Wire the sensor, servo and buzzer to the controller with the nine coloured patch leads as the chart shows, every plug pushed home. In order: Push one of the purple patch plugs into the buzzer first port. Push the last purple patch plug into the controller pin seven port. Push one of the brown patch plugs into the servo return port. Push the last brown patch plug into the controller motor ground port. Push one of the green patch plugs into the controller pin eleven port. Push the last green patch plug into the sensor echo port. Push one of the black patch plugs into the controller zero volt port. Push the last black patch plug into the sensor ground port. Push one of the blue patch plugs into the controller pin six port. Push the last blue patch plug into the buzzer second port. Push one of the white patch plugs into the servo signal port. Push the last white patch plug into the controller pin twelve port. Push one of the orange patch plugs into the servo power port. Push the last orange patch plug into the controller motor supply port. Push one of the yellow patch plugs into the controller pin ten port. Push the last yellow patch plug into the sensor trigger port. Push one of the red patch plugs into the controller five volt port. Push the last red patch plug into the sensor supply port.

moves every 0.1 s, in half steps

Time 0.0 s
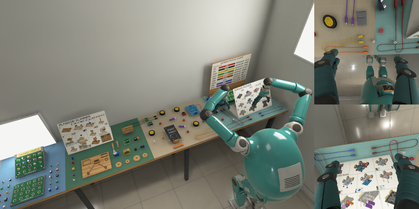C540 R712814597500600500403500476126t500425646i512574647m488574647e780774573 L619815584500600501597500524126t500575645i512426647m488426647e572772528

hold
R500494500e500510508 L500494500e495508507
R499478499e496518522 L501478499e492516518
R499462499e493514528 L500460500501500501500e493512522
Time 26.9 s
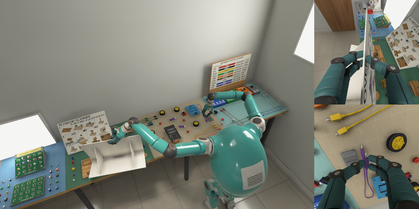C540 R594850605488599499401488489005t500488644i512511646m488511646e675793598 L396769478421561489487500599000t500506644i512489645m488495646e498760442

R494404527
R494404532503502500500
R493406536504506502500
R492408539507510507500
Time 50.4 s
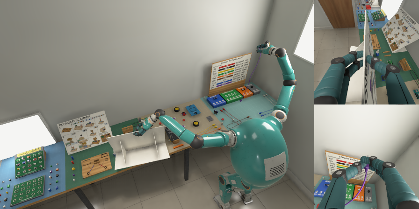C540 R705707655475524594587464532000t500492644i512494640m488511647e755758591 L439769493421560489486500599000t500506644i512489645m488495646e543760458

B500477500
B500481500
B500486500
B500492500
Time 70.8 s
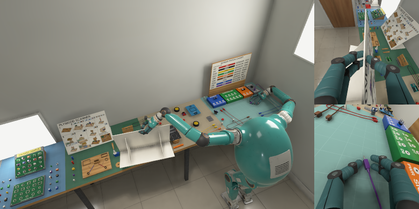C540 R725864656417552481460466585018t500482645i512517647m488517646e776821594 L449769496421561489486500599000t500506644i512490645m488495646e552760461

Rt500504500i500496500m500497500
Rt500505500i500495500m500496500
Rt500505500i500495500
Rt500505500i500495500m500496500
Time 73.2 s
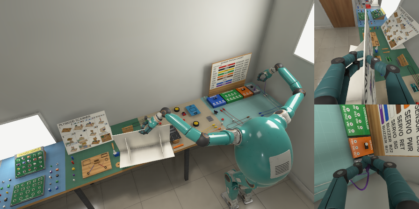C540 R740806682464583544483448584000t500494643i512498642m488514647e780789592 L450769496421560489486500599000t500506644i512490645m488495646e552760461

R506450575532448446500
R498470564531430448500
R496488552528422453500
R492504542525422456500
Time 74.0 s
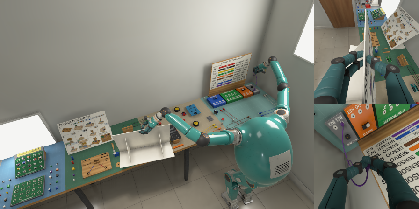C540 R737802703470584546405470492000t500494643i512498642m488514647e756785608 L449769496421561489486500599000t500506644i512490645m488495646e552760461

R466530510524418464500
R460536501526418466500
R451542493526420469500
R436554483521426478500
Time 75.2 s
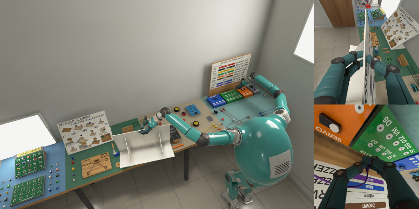C540 R694842693458584536448510415000t500494643i512498642m488514647e756807609 L449769496421561489486500599000t500506644i512490645m488495646e552760461

R490542498500516500500
R500524500
hold
hold
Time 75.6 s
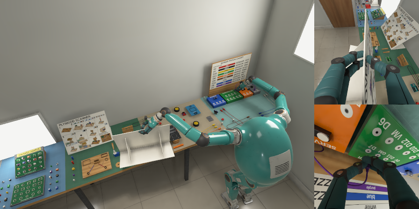C540 R693848693461584538442510419000t500494643i512498642m488514647e756810609 L449769496421561489487500599000t500506644i512490645m488495646e552760461

hold
R500506500499502499500
R501512499497502497500
R501514499497500497500
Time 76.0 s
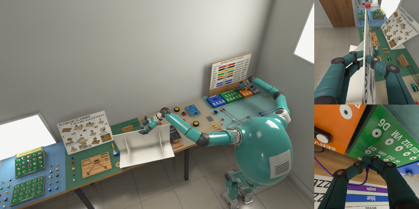C540 R693849692462584538441510420000t500494643i512498642m488514647e756810609 L449769496421561489486500599000t500506644i512490645m488495646e552760461

R501514501
R501512501
R500510500
R500508500t500524486m500467481
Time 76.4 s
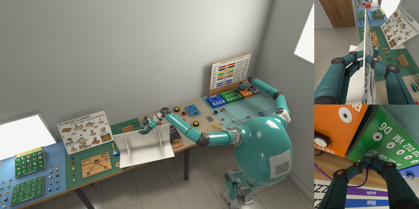C540 R693851693462585537441510420000t500494643i512498642m488514647e756811609 L449769496421561489487500599000t500506644i512490645m488495646e552760461

R500506500
hold
R501504499
hold
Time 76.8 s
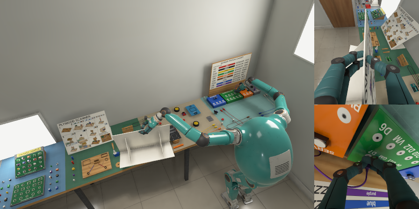C540 R693852693462585538441510419000t500494644i512497642m488513646e756811609 L449769496421561489486500599000t500506644i512490645m488495646e552760461

hold
R501512501
R501520501
R501524501
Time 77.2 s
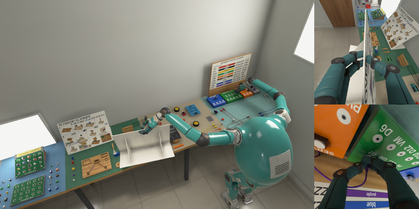C540 R693853693462585538441510420000t500494644i512497642m488513646e756812608 L449769496421561489486500599000t500506644i512490645m488495646e552760461

R501526501
R501532501
R501536501
R501536501t500528481m500473487
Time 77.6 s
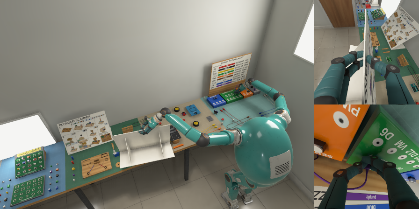C540 R693855693461584538441510420000t500494644i512497642m488513646e756813608 L449769496421561490486500599000t500506644i512490645m488495646e552760461

hold
hold
R501526501
hold
hold
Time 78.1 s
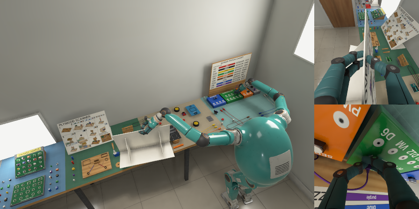C540 R693855693461584539441510420000t500495643i512497642m488514647e756813608 L449769496421561489487500599000t500506644i512490645m488495646e552760461

R500518500
R500512500
R500510500
hold
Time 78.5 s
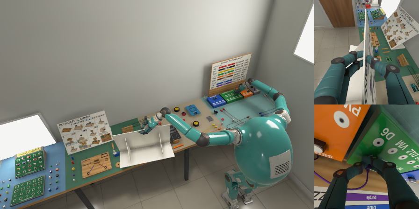C540 R693855693462584538441510420000t500495643i512497642m488514647e756813608 L449769496421561489487500599000t500506644i512490645m488495646e552760461

hold
R500506500t500514492i500493496m500485494
R500502500t500501500i500499500m500499500
R500500500t500499500i500501500m500501500
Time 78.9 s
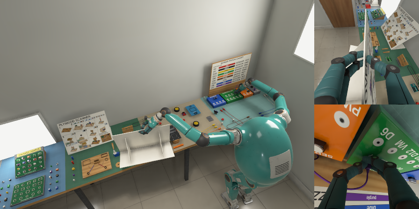C540 R693855693462585538441510420000t500494643i512499643m488515647e756813608 L449769496421561489486500599000t500506644i512490645m488495646e552760461

R500498500t500498500i500502500m500502500
Rt500497499i500503499m500503499
R500494500t500494500i500510501m500505499
R504478496t500492501i500513503
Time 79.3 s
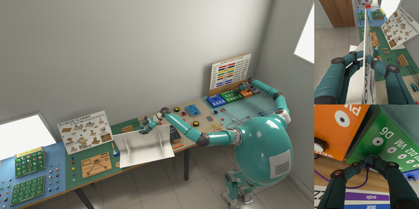C540 R693854693462585537441510419002t500491643i512502642m488518647e756812608 L449769496421561489486500599000t500506644i512490645m488495646e552760461

R512460489497504500500t500492502i500513504m500502500
R520446477487520504500i500510503m500498500
R523440463475538509500i500506502m500496500
R519454440466556510500t500498501
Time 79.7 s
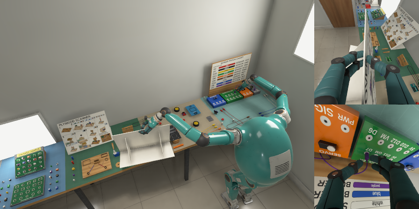C540 R697842686466588534426498433017t500483645i512515646m488518646e759807607 L449769496421560489486500599000t500506644i512490645m488495646e552760461

R510472416460568509500i500502501e532472485
R504488400460574509500e533478483
R501498391460578507500e531480483
R500504387462576505500
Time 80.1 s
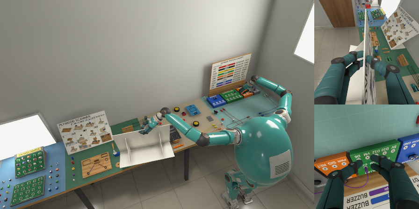C540 R698840664477594524403480486018t500482645i512517647m488517646e767802604 L449769496421561489487500599000t500506644i512490645m488495646e552760461

R499502382466576504500
R499502382469574501500
R499504382472572499500
R499510385473572497500
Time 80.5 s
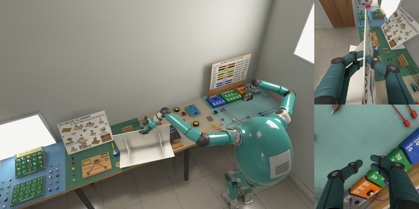C540 R698840642486598516409481536018t500482645i512517647m488517646e772799600 L449769496421561489486500599000t500506644i512490645m488495646e552760461

R497516384475572496500
R497520387479570495500e501496499
R498526391481568493500e500494500
R499530406483560494500e493504504
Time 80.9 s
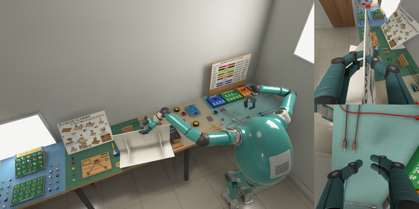C540 R697845614496600505444494583018t500482645i512517647m488517646e773798600 L449769496421561489487500599000t500506644i512490645m488495646e552760461

R499534425488550492500
R498536453490534495500
R500532479494518497500
R499520493
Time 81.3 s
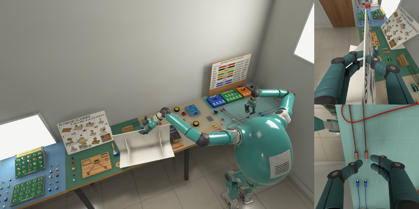C540 R697852606500600501463499593018t500482645i512517647m488517646e771801601 L449769496421561489487500599000t500506644i512490645m488495646e552760461

hold
hold
hold
R503522503 Li500520490m500528483
R504544504499500501500
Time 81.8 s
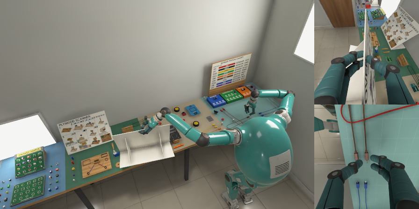C540 R697854606500600500463500593018t500482645i512517647m488517646e771803601 L449769496421561489486500599000t500506644i512490645m488495646e552760461

R503552503
R501546501
R501534501
R500522500
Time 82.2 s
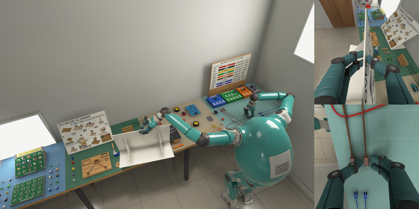C540 R698864606500600500463500593018t500482645i512517647m488517646e772807600 L449769496421561489487500599000t500506644i512490645m488495646e552760461

R501512499
hold
hold
Rt500504500i500496500m500496500
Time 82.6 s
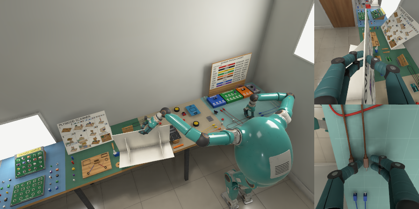C540 R698864606500600500463500593018t500482645i512517647m488517646e772808600 L449769496421561489486500599000t500506644i512490645m488495646e552760461

Ri500495500
Rm500496500
Rt500505500i500495500m500495500
Rt500505500i500495500
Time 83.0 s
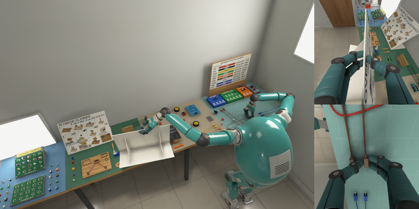C540 R698864606500600500463500593011t500485645i512512647m488513646e772808600 L449769496421561489487500599000t500506644i512490645m488495646e552760461

Rt500502500i500495500m500495500
Rt500506497i500495498m500496498
Rt500519490i500486493m500487493
Rt500531482i500478488m500479489
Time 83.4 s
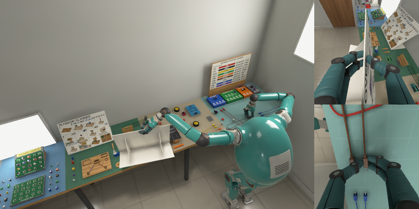C540 R698864606500600500463500593008t500486645i512510646m488511646e772808600 L449769496421561489486500599000t500506644i512490645m488495646e552760461

Rt500532480i500476486m500476487
R500500500t500531481i500476487
R500480500
R500454500500498500500t500530482
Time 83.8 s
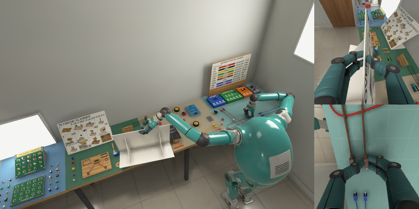C540 R698863606500600500463500593006t500488644i512510646m488510646e772807600 L449769496421561489487500599000t500506644i512490645m488495646e552760461

R494428497500496500500
R489410494500490500500
R481398491500474500500
R474396489503456500500
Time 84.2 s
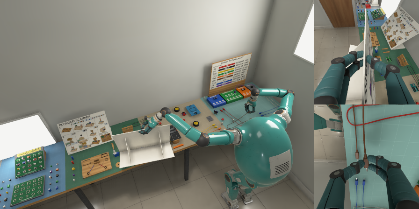C540 R695845605499600500454500589005t500488644i512510646m488510646e769800602 L449769496421560489486500599000t500506644i512490645m488495646e552760461

R469394487508438506500e469448517
R470398484512424513500e487440504
R470400482516418521500e499452496
R470402482519416526500e506470492
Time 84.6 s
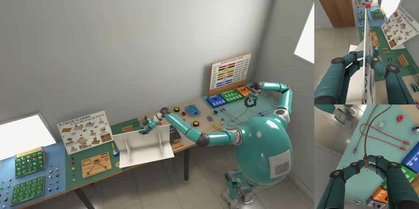C540 R688822602489599506416487553005t500488644i512510646m488510646e765789604 L449769496421561489486500599000t500506644i512490645m488495646e552760461

R468398483522420537500
R468394483525426545500
R472388484530432551500
R474382486534438555500
